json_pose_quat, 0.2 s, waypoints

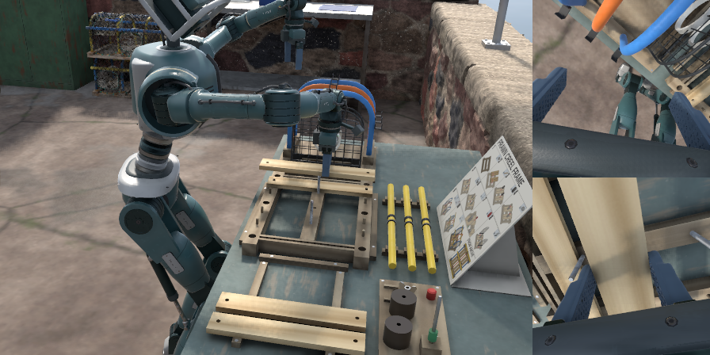R 478 -114 159, 0 0 -100, -21 -98 0, 55. L 400 363 359, 0 -1 -100, 26 -97 1, 110. Base. Camera 260 -1588 826, 2 90 -43, 100 -2 2
{"right": {"position": [0.478, -0.114, 0.159], "rotation": [0.002, 0.995, -0.104, -0.001], "gripper": 0.055}, "left": {"position": [0.400, 0.363, 0.359], "rotation": [0.003, 0.991, 0.132, -0.001], "gripper": 0.110}, "base": [0.000, 0.000, 0.000]}

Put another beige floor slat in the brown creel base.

{"right": {"position": [0.485, -0.084, 0.149], "rotation": [0.000, 0.995, -0.104, 0.000], "gripper": 0.045}}
